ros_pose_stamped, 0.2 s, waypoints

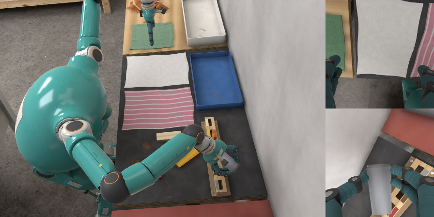R 647 -338 126, 58 -2 -82, -71 -51 -49, 35, tips 0 -27 145, 12 25 146, -12 25 146. L 381 393 216, 0 0 -100, 0 -100 0, 126, tips 0 75 145, 12 -74 147, -12 -74 147. Base. Camera 447 -1011 1201, -3 67 -74, 100 -5 -8
right_pose: {position: {x: 0.6469, y: -0.3378, z: 0.1262}, orientation: {x: -0.826, y: 0.475, z: -0.269, w: 0.141}}
right_gripper: {position: 0.0347}
right_thumb: {thumb_x: 0.0000, thumb_y: -0.0267, thumb_z: 0.1448}
right_index: {index_x: 0.0115, index_y: 0.0250, index_z: 0.1463}
right_middle: {middle_x: -0.0115, middle_y: 0.0252, middle_z: 0.1463}
left_pose: {position: {x: 0.3805, y: 0.3933, z: 0.2165}, orientation: {x: 1.000, y: 0.000, z: 0.000, w: 0.001}}
left_gripper: {position: 0.1261}
left_thumb: {thumb_x: 0.0000, thumb_y: 0.0751, thumb_z: 0.1455}
left_index: {index_x: 0.0115, index_y: -0.0741, index_z: 0.1465}
left_middle: {middle_x: -0.0115, middle_y: -0.0741, middle_z: 0.1465}
base: {forward: 0.0000, left: 0.0000, turn_left: 0.000}

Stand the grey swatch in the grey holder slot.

right_pose: {position: {x: 0.6341, y: -0.3449, z: 0.1351}, orientation: {x: -0.845, y: 0.348, z: -0.380, w: 0.145}}
right_gripper: {position: 0.0202}
right_thumb: {thumb_x: 0.0000, thumb_y: -0.0113, thumb_z: 0.1398}
right_index: {index_x: 0.0115, index_y: 0.0138, index_z: 0.1428}
right_middle: {middle_x: -0.0115, middle_y: 0.0139, middle_z: 0.1427}
left_pose: {position: {x: 0.3804, y: 0.3932, z: 0.2166}, orientation: {x: 1.000, y: 0.000, z: 0.000, w: 0.000}}
